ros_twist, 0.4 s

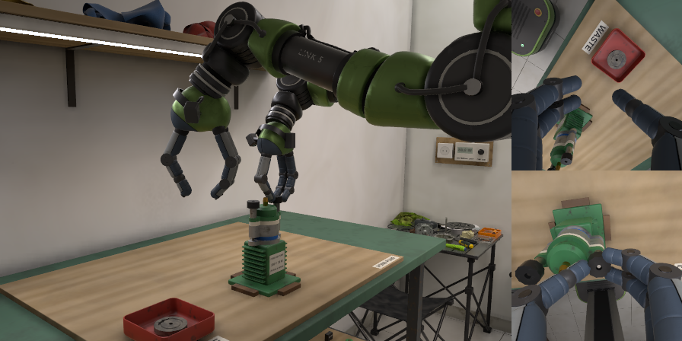R 641 -33 195, 0 -1 -100, -2 -100 1, 12, tips 0 -15 143, 12 14 145, -12 14 145. L 570 244 254, 0 0 -100, 84 54 0, 32, tips 0 25 145, 12 -24 147, -12 -24 147. Base. Camera 60 715 366, 64 -76 -12, -76 -65 0

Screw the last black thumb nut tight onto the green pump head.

right_twist: {linear: {x: 0.002, y: -0.001, z: 0.000}, angular: {x: 0.00, y: -0.02, z: -0.57}}
right_gripper: {position: 0.000}
right_thumb: {thumb_x: 0.000, thumb_y: 0.000, thumb_z: 0.000}
right_index: {index_x: 0.000, index_y: 0.000, index_z: 0.000}
right_middle: {middle_x: 0.000, middle_y: 0.000, middle_z: 0.000}
left_twist: {linear: {x: 0.000, y: 0.000, z: 0.000}, angular: {x: 0.00, y: 0.00, z: 0.00}}
left_gripper: {position: 0.032}
left_thumb: {thumb_x: 0.000, thumb_y: 0.000, thumb_z: 0.000}
left_index: {index_x: 0.000, index_y: 0.000, index_z: 0.000}
left_middle: {middle_x: 0.000, middle_y: 0.000, middle_z: 0.000}
cmd_vel: {linear: {x: 0.000, y: 0.000}, angular: {z: 0.000}}
